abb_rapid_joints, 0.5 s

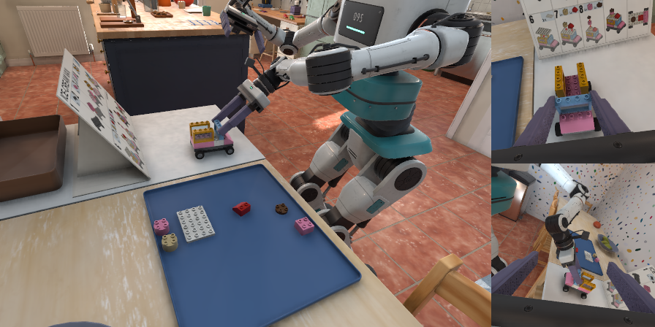R joints 29 53 -4 98 -54 90 -82, 425 -212 1033, 3 95 -31, 91 11 40, 128. L joints 81 10 -106 102 -150 90 110, 545 14 826, 76 11 -64, 14 -99 0, 63. Torso joints 300. Camera 642 804 1233, -19 -80 -57, -98 20 5
T_ROB_R: MoveAbsJ [28.8,52.9,-3.5,98.5,-53.9,89.6,-82.3], vmax, fine, tool0;
T_ROB_R: g_MoveTo 128.0;
T_ROB_L: MoveAbsJ [81.3,9.9,-105.6,101.8,-150.4,90.0,109.6], vmax, fine, tool0;
T_ROB_L: g_MoveTo 62.8;
Set_torso [300.2];

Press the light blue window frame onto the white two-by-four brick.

T_ROB_R: MoveAbsJ [29.0,52.9,-3.6,98.5,-53.8,89.6,-82.2], vmax, fine, tool0;
T_ROB_L: MoveAbsJ [81.2,9.9,-105.7,101.9,-150.7,90.1,109.8], vmax, fine, tool0;
T_ROB_L: g_MoveTo 77.8;
